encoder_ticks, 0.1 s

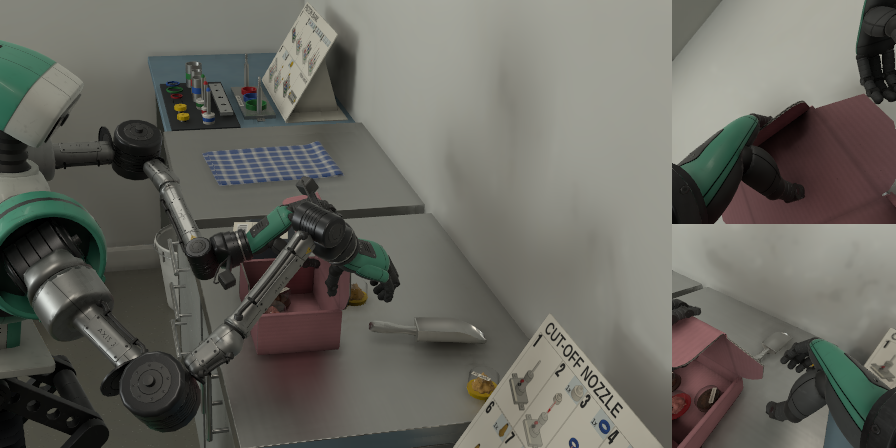R joints 36 64 3 106 76 -82 33, 521 -356 1052, 6 41 -91, 99 -13 1, 62, tips 15 8 124, 22 85 126, 4 85 126, -12 86 122, -27 88 109. L joints 97 4 -108 97 -23 -83 110, 560 -174 1048, 90 -26 -36, -34 10 -93, 83, tips 15 1 124, 21 -99 124, 4 -95 125, -13 -98 121, -27 -98 106. Torso joints 222. Base. Camera -243 -1604 1851, 45 78 -43, 87 -49 4
2452,2773,2083,3252,2915,1112,2419,62,15,8,124,22,85,126,4,85,126,-12,86,122,-27,88,109,3150,2094,822,3149,1787,1100,3302,83,15,1,124,21,-99,124,4,-95,125,-13,-98,121,-27,-98,106,222,0,0,2048

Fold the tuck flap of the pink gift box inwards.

2458,2772,2079,3248,2914,1111,2418,62,15,8,125,22,86,126,4,85,126,-12,86,122,-27,88,109,3144,2093,823,3142,1790,1106,3303,69,15,1,124,21,-92,126,4,-94,125,-12,-95,122,-28,-96,107,221,0,0,2048
